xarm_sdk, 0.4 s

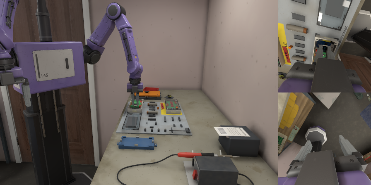R 414 -280 229, 0 0 -100, 0 -100 0, 94. L 334 367 61, 0 0 -100, -74 -67 0, 15. Base. Camera 1125 -410 439, -67 69 -27, 72 70 -1
right.set_servo_cartesian([414.4, -279.7, 229.5, 180.0, 0.0, 0.0])
right.set_gripper_position(850)
left.set_servo_cartesian([334.3, 366.8, 61.5, -179.9, -0.1, -47.8])
left.set_gripper_position(134)
base.move(0.0, 0.0, 0.0)

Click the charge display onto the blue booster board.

right.set_servo_cartesian([415.2, -280.1, 229.1, 180.0, 0.0, 0.0])
left.set_servo_cartesian([328.5, 366.3, 44.6, -180.0, -0.2, -50.0])
left.set_gripper_position(4)
